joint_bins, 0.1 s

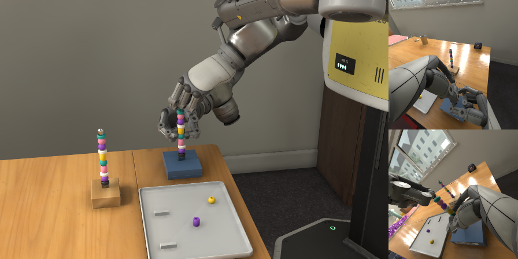R joints 8 51 -42 130 -19 -36 144, 549 -141 84, 42 87 -28, 90 -43 0, 3, tips 17 37 122, 19 64 123, 7 49 67, -11 46 60. L joints 108 28 -89 107 -124 71 -37, 548 -145 160, 16 -49 -86, -95 -31 0, 0, tips 18 -39 122, 19 -63 124, 7 -49 68, -11 -46 60. Torso joints 530. Base. Camera 1131 807 617, -50 -76 -42, -84 55 0

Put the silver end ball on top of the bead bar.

128 128 128 128 128 128 128 0 128 128 128 128 128 128 128 128 128 128 128 128 127 131 128 129 127 122 122 0 128 128 128 128 128 128 128 128 128 128 128 128 128 128 128 128
